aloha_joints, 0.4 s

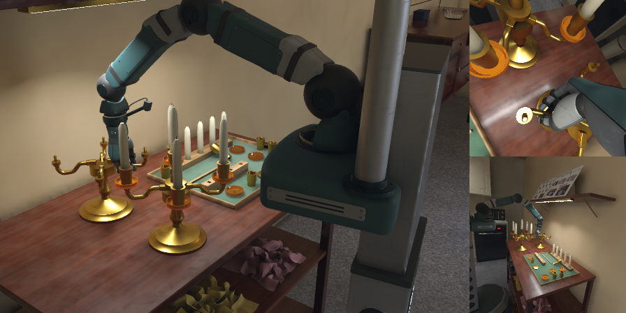R joints 5 61 72 50 -104, 638 -86 904, 6 -59 -80, -15 79 -59, 4, tips 15 37 124, 24 57 125, 6 56 125. Torso joints 735. Base. Camera -178 981 1503, 38 -83 -40, -90 -43 2
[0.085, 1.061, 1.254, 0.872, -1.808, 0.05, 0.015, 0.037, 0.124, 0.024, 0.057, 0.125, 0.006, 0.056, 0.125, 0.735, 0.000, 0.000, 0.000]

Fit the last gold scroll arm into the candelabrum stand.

[0.086, 1.064, 1.254, 0.868, -1.808, 0.17, 0.015, 0.030, 0.124, 0.024, 0.063, 0.126, 0.006, 0.063, 0.126, 0.735, 0.000, 0.000, 0.000]
